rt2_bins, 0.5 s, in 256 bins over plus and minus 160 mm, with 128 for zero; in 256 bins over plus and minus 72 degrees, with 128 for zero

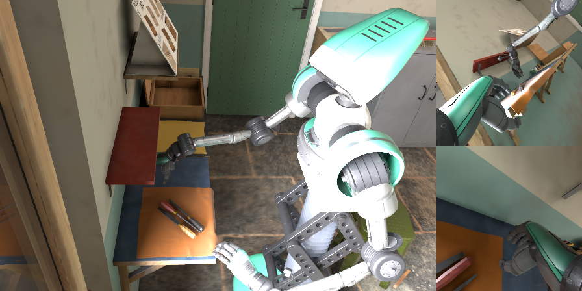R 590 -140 65, 3 0 -100, 94 -33 3, 46, tips 15 17 124, 21 78 126, 4 77 125, -13 77 121, -28 80 110. L 340 173 13, 52 -60 -61, -40 47 -79, 60, tips 15 -9 124, 21 -84 125, 4 -84 125, -13 -84 121, -28 -87 109. Base. Camera 488 904 1063, -9 -78 -62, -100 6 7

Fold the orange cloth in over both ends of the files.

0 128 128 128 128 128 128 133 128 128 128 128 128 128 128 128 128 128 128 128 128 128 128 149 107 107 113 115 129 94 128 127 128 128 127 128 128 128 128 128 128 128 128 128 128 128 128 128
